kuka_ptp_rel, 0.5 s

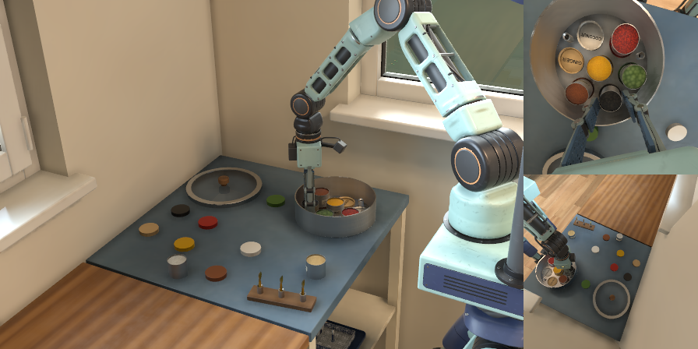R joints 32 45 18 101 -20 38 -33, 510 -158 52, 0 0 -100, -51 86 0, 53. Torso joints 380. Base. Camera -254 1245 990, 48 -74 -47, -85 -52 -5

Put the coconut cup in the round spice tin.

PTP_REL {A1 0.14, A2 -5.53, A3 2.12, A4 -0.33, A5 2.29, A6 5.79, A7 -0.57}
